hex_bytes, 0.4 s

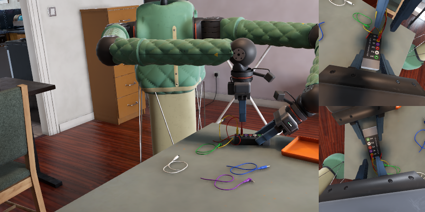R 243 392 1121, 1 100 0, -21 0 -98, 24. L 292 459 1099, -77 61 17, 21 0 98, 45. Camera 479, -2 29 96, 100 7 0

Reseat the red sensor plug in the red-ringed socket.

7F57FE985800800800C8E7D580482E800800800AF5
